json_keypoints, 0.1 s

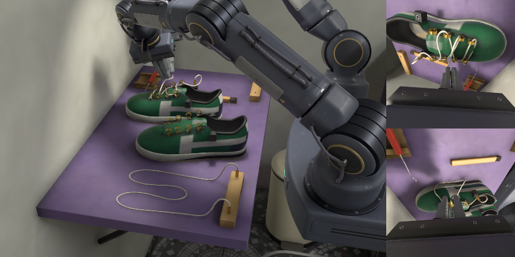R 533 -204 109, -26 38 -89, -97 -8 24, 13. L 530 -166 112, -21 -37 -91, 96 8 -25, 2. Base. Camera 210 913 645, 18 -82 -54, -98 -22 0
{"right": {"points": [564.0, -249.2, 215.6, 549.1, -202.6, 104.8, 517.5, -205.2, 112.8]}, "left": {"points": [555.0, -122.3, 220.8, 541.0, -165.3, 109.1, 519.5, -167.2, 114.7]}, "base": [0.0, 0.0, 0.000]}

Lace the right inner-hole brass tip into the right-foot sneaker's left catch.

{"right": {"points": [564.1, -250.1, 215.7, 543.1, -204.1, 106.4, 523.7, -205.7, 111.3]}, "left": {"points": [555.0, -122.3, 220.8, 540.0, -165.3, 109.4, 520.5, -167.1, 114.5]}}
